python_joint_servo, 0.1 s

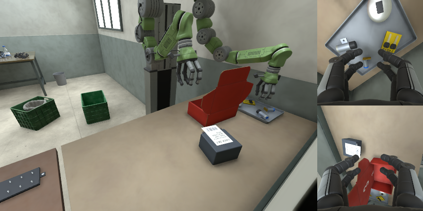R joints 0 -31 68 95 120 146 -56, 464 -199 250, 34 -1 -94, -94 5 -34, 50, tips 19 -33 146, 18 33 146, -18 33 146, -18 -33 146. L joints 15 17 26 62 130 135 76, 558 322 99, -1 -1 -100, -77 64 1, 36, tips 19 26 147, 18 -26 147, -18 -26 147, -18 26 147. Torso joints 828. Base. Camera 940 -636 488, -75 44 -50, 50 87 1
right.servo_j([-0.004, -0.541, 1.193, 1.656, 2.096, 2.557, -0.980])
right.gripper.move(0.050)
right.move_thumb(0.019, -0.033, 0.146)
right.move_index(0.018, 0.033, 0.146)
right.move_middle(-0.018, 0.033, 0.146)
right.move_ring(-0.018, -0.033, 0.146)
left.servo_j([0.256, 0.303, 0.449, 1.090, 2.267, 2.355, 1.319])
left.gripper.move(0.036)
left.move_thumb(0.019, 0.026, 0.147)
left.move_index(0.018, -0.026, 0.147)
left.move_middle(-0.018, -0.026, 0.147)
left.move_ring(-0.018, 0.026, 0.147)
torso.move(0.828)
base.move(0.000, 0.000, 0.000)

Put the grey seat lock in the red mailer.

right.servo_j([-0.003, -0.546, 1.196, 1.660, 2.094, 2.558, -0.982])
right.gripper.move(0.051)
right.move_ring(-0.018, -0.034, 0.146)
left.servo_j([0.273, 0.505, 0.287, 0.958, 2.386, 2.173, 1.525])
